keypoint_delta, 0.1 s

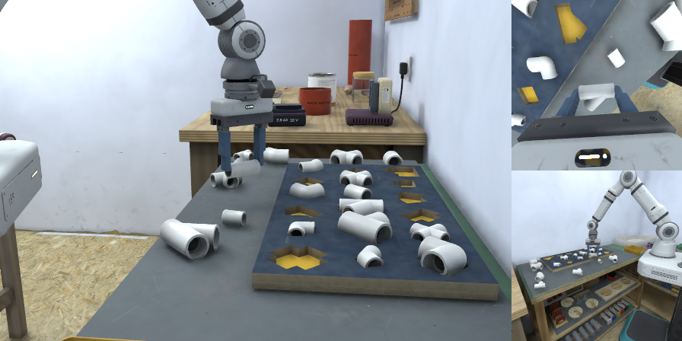R -27 234 1021, -1 100 0, -81 -1 -58, 64. Base. Camera 349, 0 24 97, 100 1 0

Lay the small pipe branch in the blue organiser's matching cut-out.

R520500487476500512528501488
